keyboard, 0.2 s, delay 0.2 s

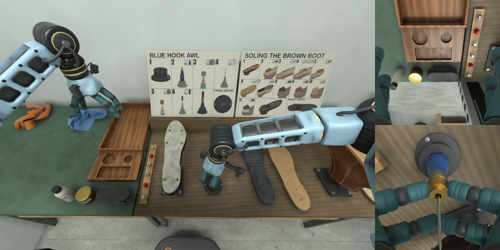R 92 531 226, 0 100 0, -47 0 -88, 11, tips 19 -13 108, 19 14 109, -19 5 104, -19 -5 104. L -304 338 370, 0 100 0, 100 0 -2, 112, tips 19 66 131, 19 -66 131, -19 -66 131, -19 66 131. Base. Camera 625, 0 74 67, 100 0 0

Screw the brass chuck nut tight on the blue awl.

R> d2 w2 e8 x11
